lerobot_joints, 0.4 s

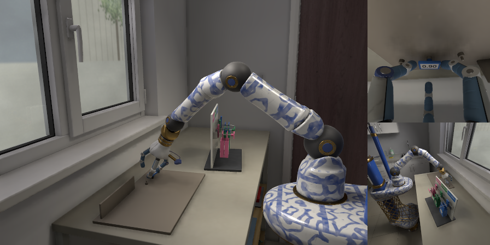R joints -7 47 -24 87 46 23 -96, 706 -96 894, 50 -6 -87, 54 80 26, 57, tips 0 -36 146, 32 18 146, -32 18 146. Torso joints 528. Base. Camera 174 983 1351, 32 -92 -21, -95 -33 -2
{"j1.pos": -7.0, "j2.pos": 47.2, "j3.pos": -23.9, "j4.pos": 87.2, "j5.pos": 45.8, "j6.pos": 23.3, "j7.pos": -96.4, "grip.pos": 40, "thumb_x.pos": 0.0, "thumb_y.pos": -36.4, "thumb_z.pos": 146.2, "index_x.pos": 31.7, "index_y.pos": 18.2, "index_z.pos": 146.3, "middle_x.pos": -31.9, "middle_y.pos": 18.2, "middle_z.pos": 146.3, "t1.pos": 527.5, "forward.pos": 0.0, "left.pos": 0.0, "turn_left.pos": 0.0}

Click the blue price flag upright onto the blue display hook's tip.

{"j1.pos": -6.9, "j2.pos": 47.2, "j3.pos": -23.8, "j4.pos": 87.2, "j5.pos": 45.8, "j6.pos": 23.3, "j7.pos": -96.4, "grip.pos": 34, "thumb_x.pos": 0.0, "thumb_y.pos": -30.4, "thumb_z.pos": 146.2, "index_x.pos": 24.7, "index_y.pos": 14.2, "index_z.pos": 146.3, "middle_x.pos": -32.0, "middle_y.pos": 18.2, "middle_z.pos": 146.3, "t1.pos": 527.5, "forward.pos": -0.2, "left.pos": -0.2, "turn_left.pos": 0.0}
